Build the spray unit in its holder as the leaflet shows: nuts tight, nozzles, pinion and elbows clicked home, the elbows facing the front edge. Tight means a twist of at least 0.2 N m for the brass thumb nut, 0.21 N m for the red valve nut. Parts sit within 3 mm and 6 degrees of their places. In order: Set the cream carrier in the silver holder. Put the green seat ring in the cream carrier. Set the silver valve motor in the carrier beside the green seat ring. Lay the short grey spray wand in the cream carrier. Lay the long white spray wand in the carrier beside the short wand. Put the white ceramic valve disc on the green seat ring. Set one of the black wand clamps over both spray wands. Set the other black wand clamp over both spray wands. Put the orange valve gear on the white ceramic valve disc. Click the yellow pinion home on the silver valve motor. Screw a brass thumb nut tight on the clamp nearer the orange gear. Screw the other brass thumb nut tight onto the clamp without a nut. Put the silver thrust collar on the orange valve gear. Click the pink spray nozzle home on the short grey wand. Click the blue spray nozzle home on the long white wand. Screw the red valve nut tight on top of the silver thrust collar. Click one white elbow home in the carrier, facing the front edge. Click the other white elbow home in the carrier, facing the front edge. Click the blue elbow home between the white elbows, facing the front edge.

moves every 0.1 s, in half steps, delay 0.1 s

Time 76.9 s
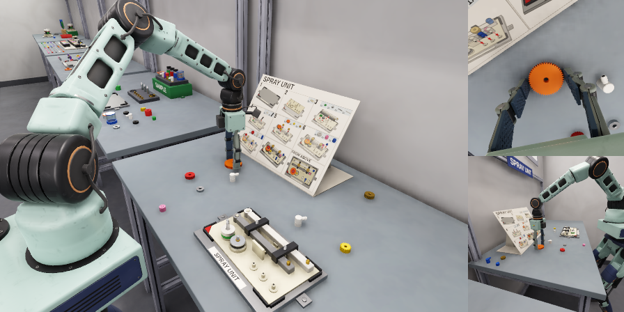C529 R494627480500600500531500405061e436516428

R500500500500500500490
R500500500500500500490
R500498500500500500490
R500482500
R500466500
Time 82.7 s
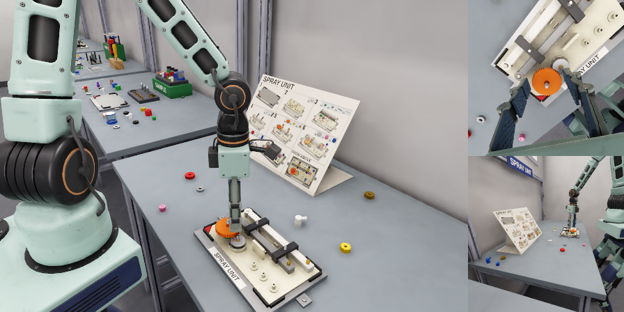C529 R497610384501600500501500400057e437476381

R605504485500522500500
R607506486500522500500
R608506485501524498500
R608508485500524497500
R608506485500524497500e574558524
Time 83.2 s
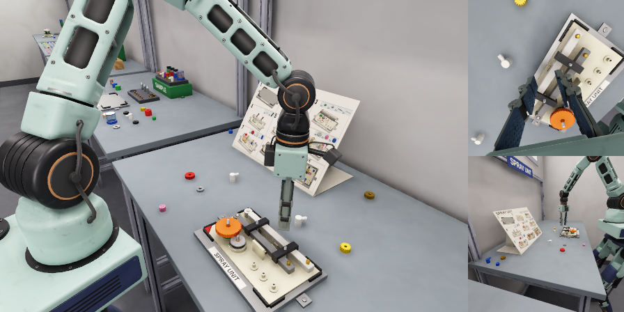C529 R523610381499600500482500402037e456487393

R605506488500524497500
R604508486500522497500
R600510485501520498500
R583516489501516498500
R556522493500510497500
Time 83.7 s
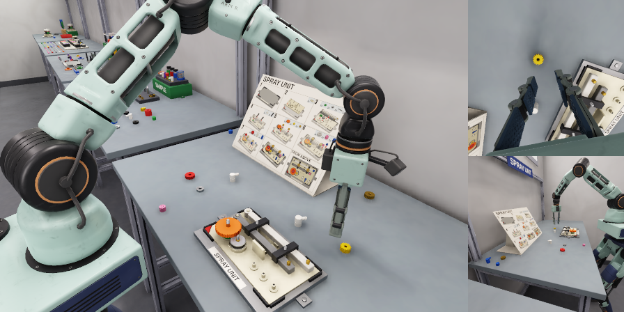C529 R554613377499600500459500409037e477504396

R528520498500504497500
R508510499
hold
hold
hold
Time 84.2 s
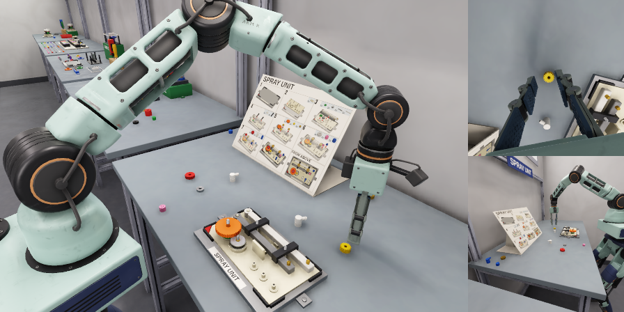C529 R562616376500600500455500411037e484510395

R494514500
R487530502
R486538504
R490538502
R495534503
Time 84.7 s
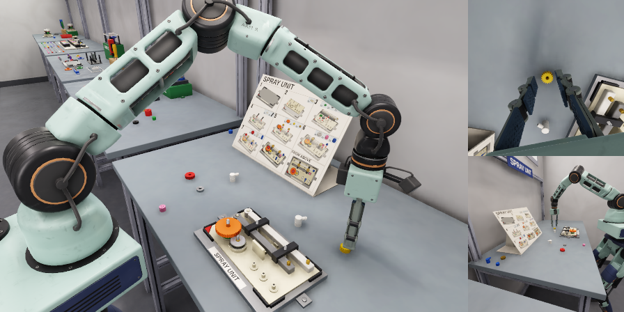C529 R560621376500600500455500411037e484511396

R497526500e506516508
R498516499
hold
hold
R500498500500500500463
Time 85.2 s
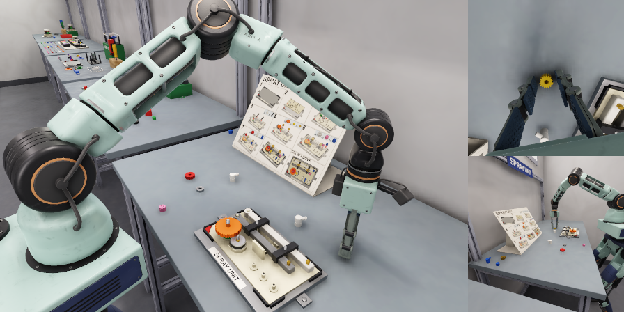C529 R559628376500600500455500411037e485514397

hold
hold
hold
hold
hold
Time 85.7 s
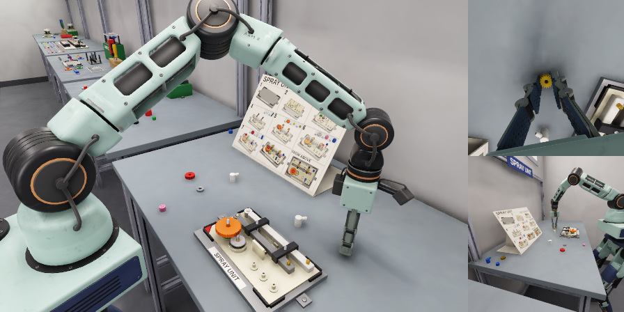C529 R559627376500600500455500411020e485514397

R502498501
R502486501
R500472500
R498460499
R497456500
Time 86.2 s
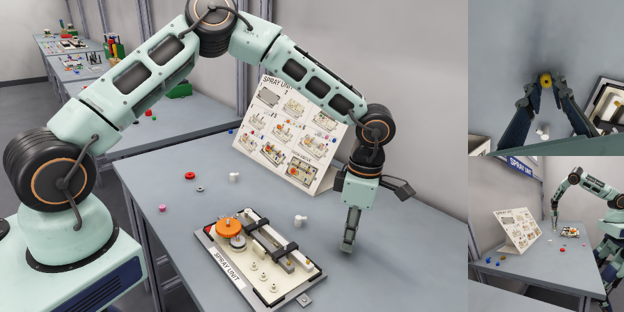C529 R560624376500600500455500411020e484512397

R500462500
R500474500
R500488500
R500496500
hold
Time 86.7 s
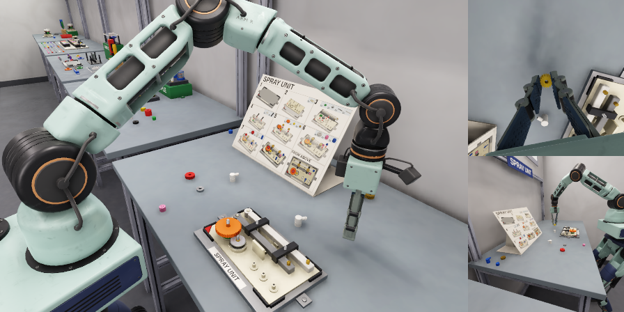C529 R559616376500600500455500411020e481508396

hold
B501501499
B503505495
B507512490
B510518485
B514523481
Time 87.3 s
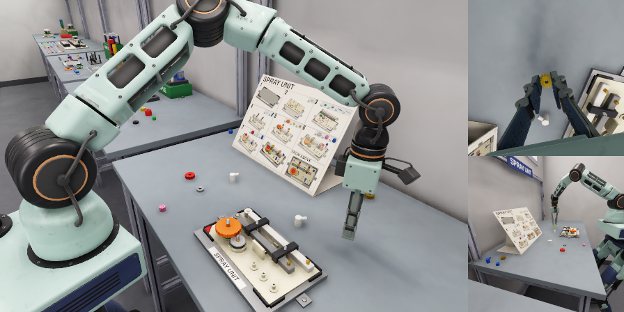C529 R559616377500600500453500412020e481508398

B516527477
B519531473
B520533471
B521534470
B521534470
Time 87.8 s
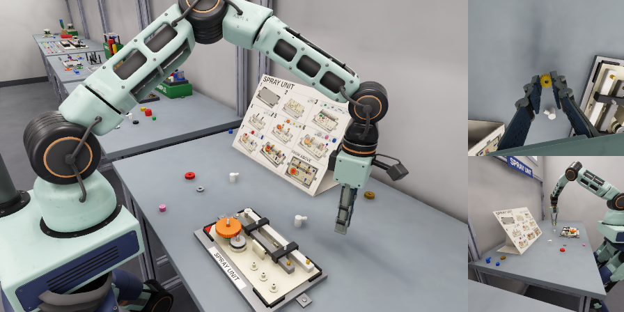C529 R556616382500600500445500417020e481508409

B521534471
B520532472
B518529474
B515526477
B512521482
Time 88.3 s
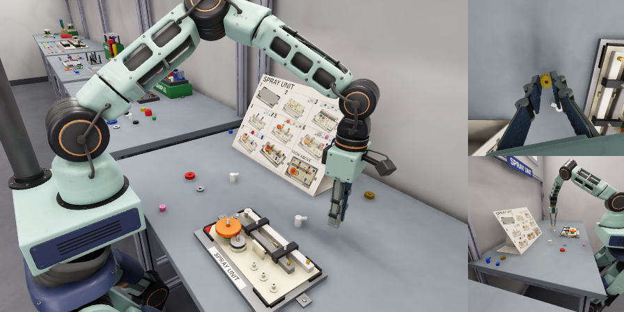C529 R554616386500600500436500423020e483508422

B509515487
B506509491
B502504496
hold
hold
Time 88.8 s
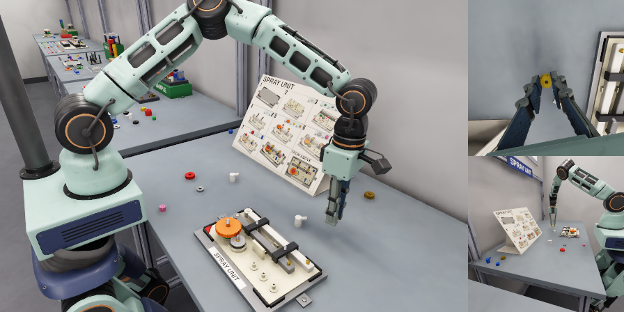C529 R554616388500600500433500425020e483508427

hold
hold
R479498497500502500500
R458494491500506500500
R435490487500510500500
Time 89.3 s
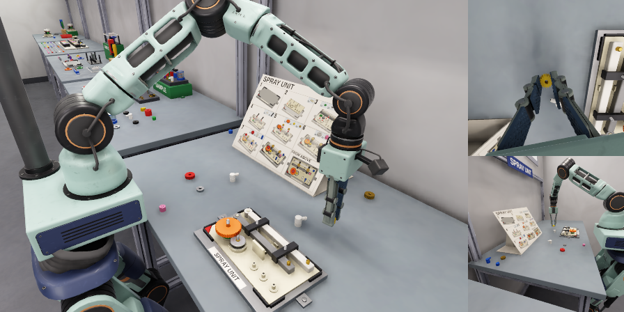C529 R551616387500600500432500426020e482507427

R420488486500512500500
R410486483500512500500
R404486482499512502500
R404486482499514502500e447458503
R406488483499514502500
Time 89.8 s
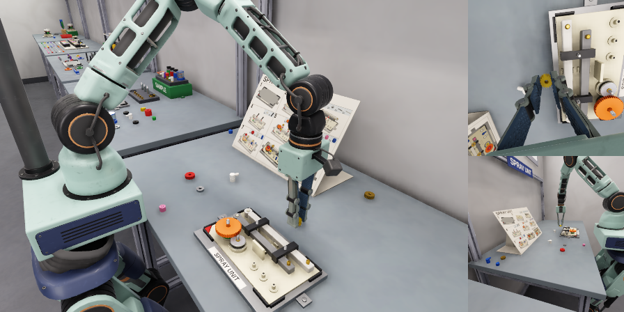C529 R528612383501600500425501434020e470494427

R406488483499514502500
R407488482499512502500
R410490483499512502500
R418498485501512503500
R445510489
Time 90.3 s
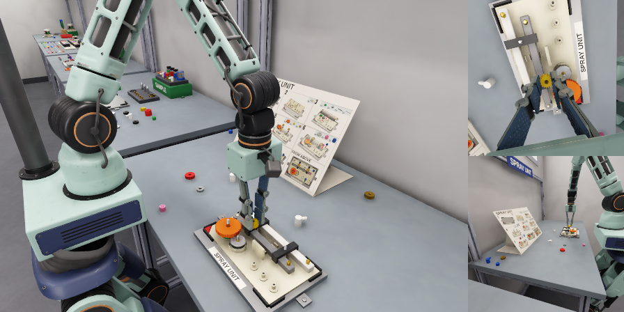C529 R503609378501600500417501444020e454482424

R469518491499502502500
R486514498
hold
hold
hold
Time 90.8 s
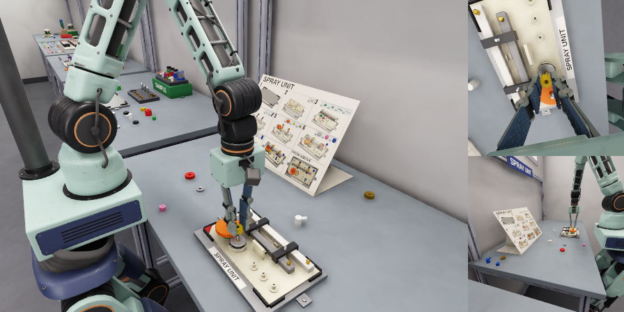C529 R496612377500600499416500445020e451480422

hold
R500504496
R501508494
R500510496
R500512500
R500516500
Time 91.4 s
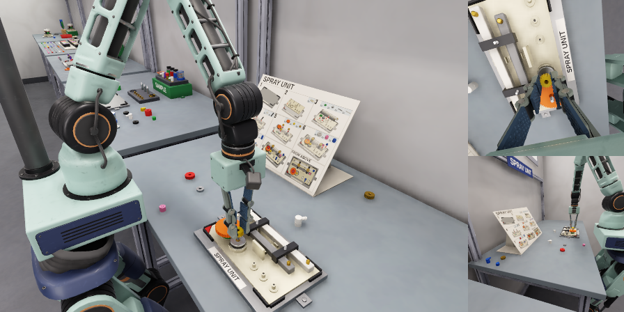C529 R496614376500600499416500445020e453481421

R500518500
R499520502
R500520500
R500518500e517510506
R500524500
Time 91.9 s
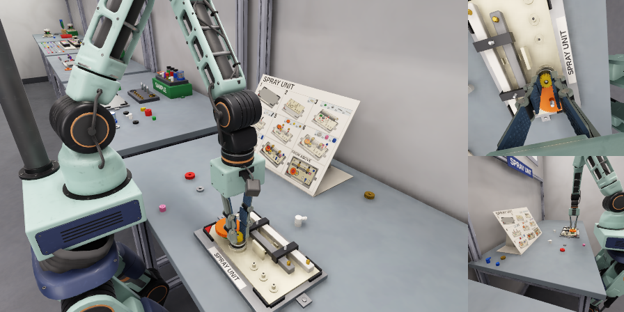C529 R496617376501600500416500446020e456482421

R500524500
hold
hold
R500516500
R500510500
R500502500
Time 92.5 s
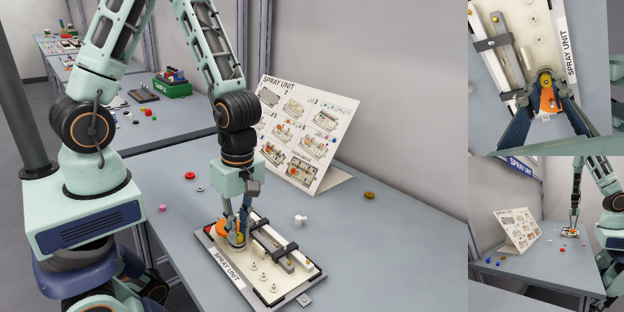C529 R496617376501600500416500445020e456483422

R500498500
R500496500
hold
hold
hold
R500502500
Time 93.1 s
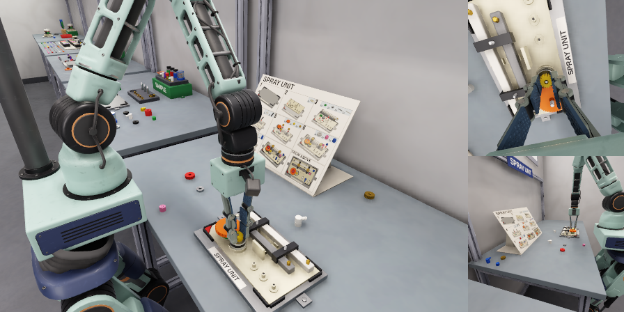C529 R496617376500600499416500445020e456483422

R500504500500500500512
hold
hold
hold
R502496501
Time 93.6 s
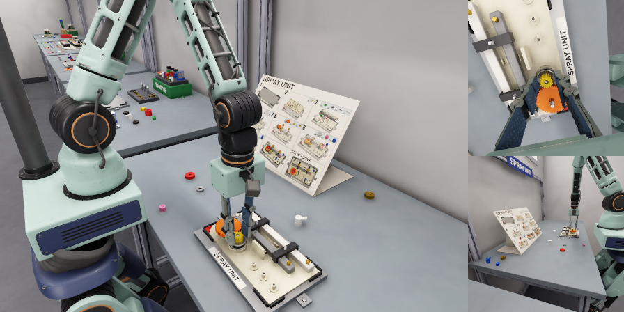C529 R496617376500600499416500445032e456483422

R502476501
R499454502
R497434510500498500500
R498426523500496500511
R494450557499490502500
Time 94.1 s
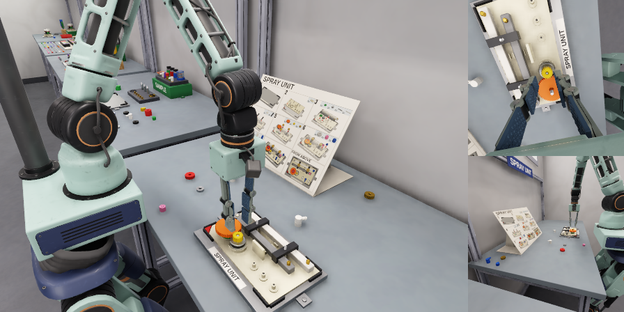C529 R496608377501600499417500445032e447479422

R492482590499484502500e444490524
R493500606499482502500e454498531
R492506607500482500500e460502527
R492508607502482501500
R493508610502482501500
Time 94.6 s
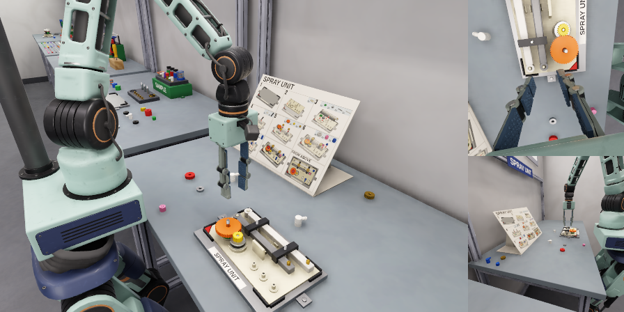C529 R495602403501600499426500433043e431476427

R493508610502482501500
R494508608502482501500
R495508607503480499500
R494508608503480499500
R492508607502482501500
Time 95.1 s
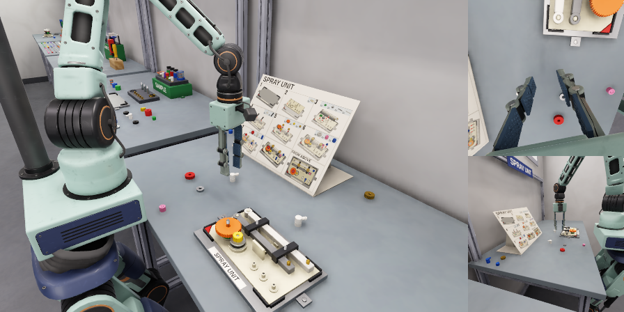C529 R493604432501600499439499421043e424478435

R493508610502482501500e484522543
R494508608503482499500e484524543
R493506606503482499500
R493506606502480501500
R494508608502478501500
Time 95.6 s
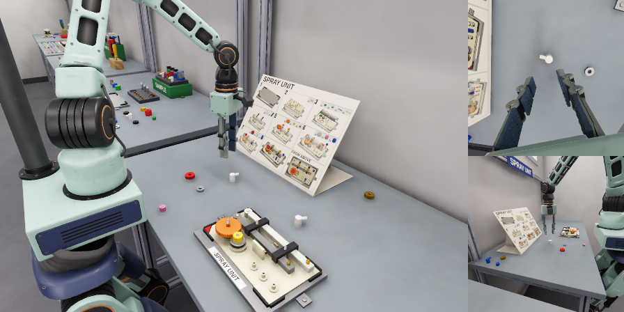C529 R490606462500600499453499411043e420484447

R494508608500472500500
R496508609501466498500
R497508607503456499500e505532536
R498508606502446501500e510532534
R498508606502434501500e518532531
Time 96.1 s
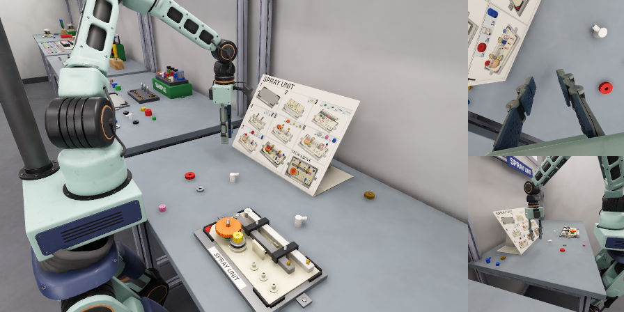C529 R489609491501600499485499401043e419493458

R498508606502424501500e524532529
R499506595502418501500e526530524
R499506584502416501500e528528520
R500506578502416501500e529528518
R499506575502414501500e532530517
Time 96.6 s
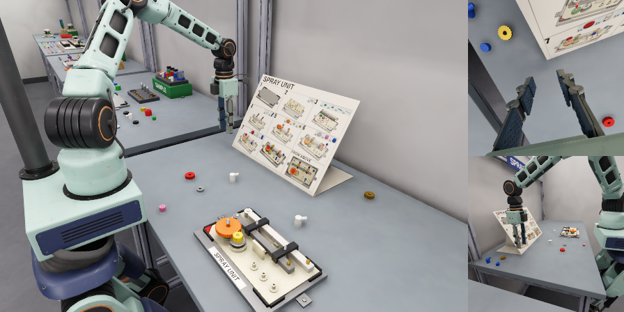C529 R488610517500600499555499417043e425502466

R500506573502414501500e532532517
R504506571502416501500e532538520
R511506565502416501500
R523506558501416503500
R550504540499416502500
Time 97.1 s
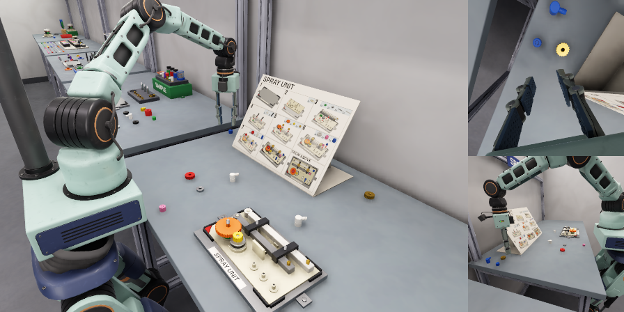C529 R489612537500600500598500482043e435512472

R569506522500424500500
R557516516502448501500
R530524517502474501500
R510520511503490499500
hold
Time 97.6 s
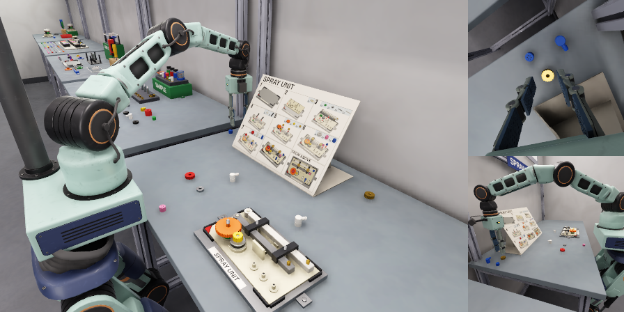C529 R501615542499600499595501530043e449527474

hold
hold
R500514496
R503530488
R504538487
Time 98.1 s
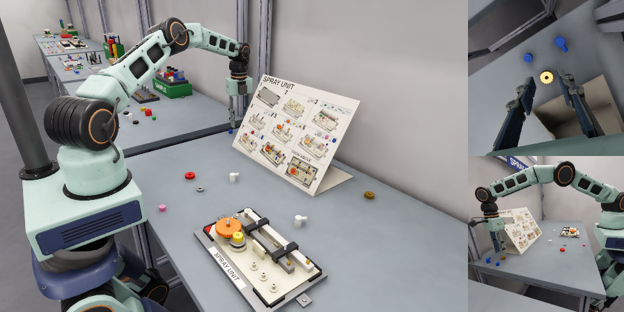C529 R502618542500600500595500531043e449527474

R503538490
R500534496
R501526498
R500514500
R500504500
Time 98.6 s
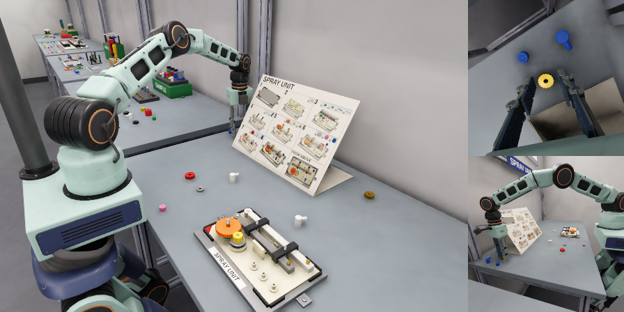C529 R502627540500600500595500531043e450529475

hold
R500500500500500500460
R500500500500500500460
R500500500500500500460
R500500500500500500466
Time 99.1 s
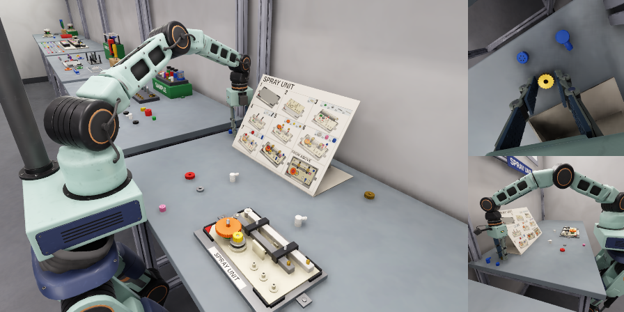C529 R502627540500600500595500531028e450529475

hold
hold
R500496500
R500482500
R500466500
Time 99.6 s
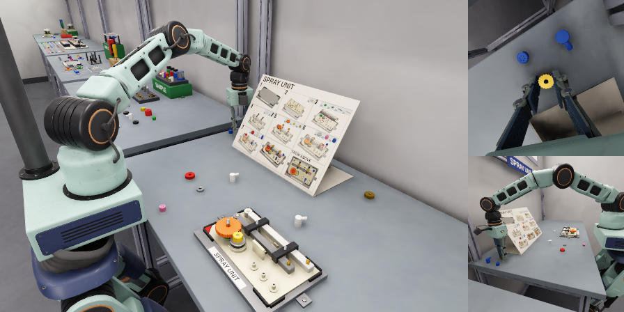C529 R502626540500600500595500531025e450529475

R500462500
R500468500e496490500
R500482500e495496502
R500492500
hold
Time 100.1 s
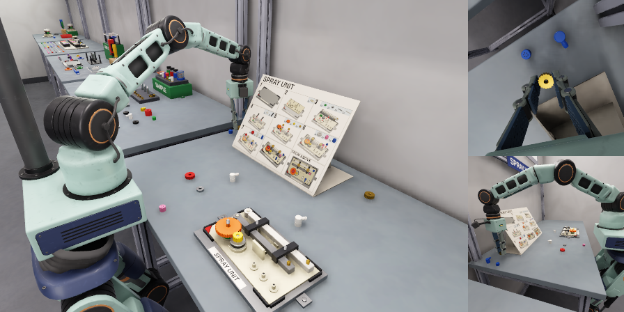C529 R502619540500600500595500531025e449526474

R500500500
R500496500
R500476500
R500450500
R500426500
R498414499
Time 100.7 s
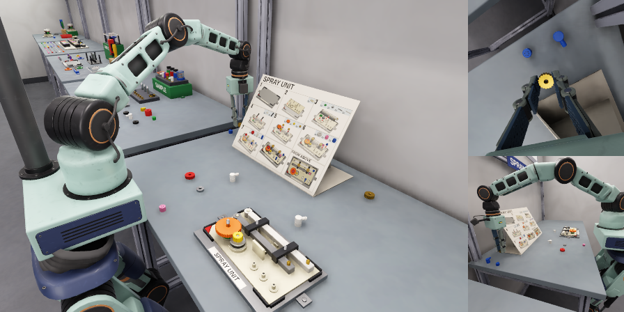C529 R502613540500600501595500531025e448523473

R498408495
R494416484
R482444454497496501500
R469476423499492502500e450408456
R460498403500490500500
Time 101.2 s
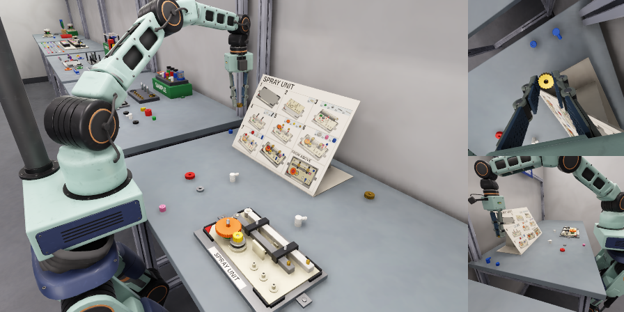C529 R501592536500600500595500532025e446512467

R459508396498490499500
R460514394497490501500
R458514393496490503500
R457514395496490503500
R457514395497490501500
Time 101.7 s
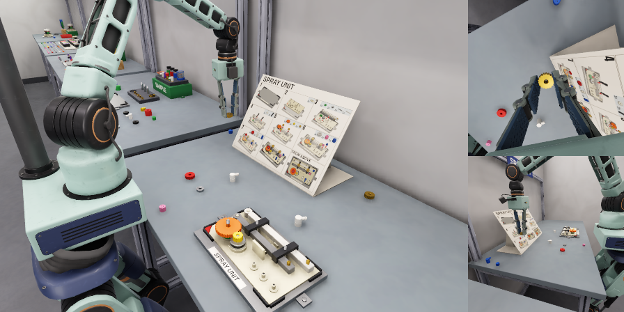C529 R490594508500600501591499541025e434488450

R460514394499490502500
R463514393499490502500
R472514393497490501500
R480514390497488501500
R490514388497488501500
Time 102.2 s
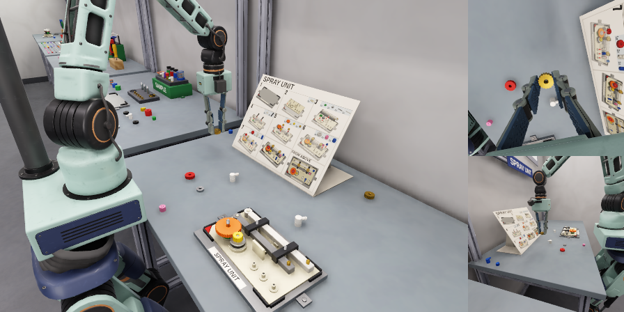C529 R480598480501600501587499550025e428476430

R500514389499490502500
R511514390499490502500
R521514392497490501500
R531514395497490501500
R538512398498490499500
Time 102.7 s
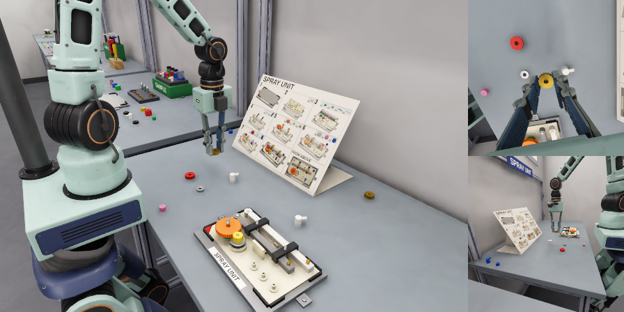C529 R481602449500600501581500559025e428472414

R544512399498490499500
R546514400498488499500e521506502
R549514399498488499500e528508507
R548512401498490499500
R549512399498490499500
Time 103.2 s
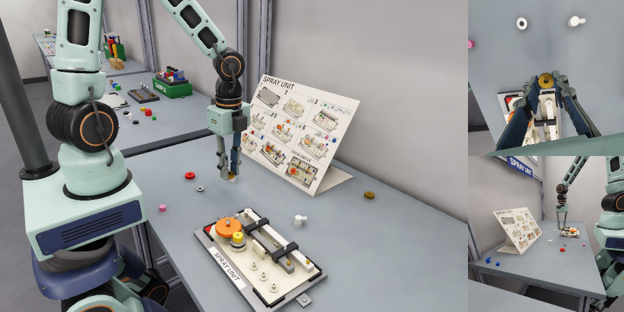C529 R493606422500600501574500567025e433472412

R548514401500490500500
R546514405500490500500
R543516407498490499500
R529522430
R515526456499496497500
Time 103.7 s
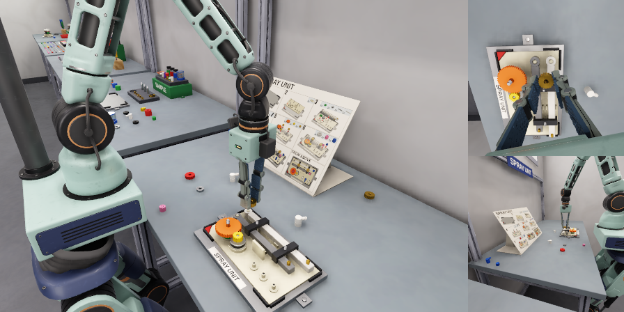C529 R506609395499600501568500573025e447476411

R505518480
R501506494
hold
hold
R502500501
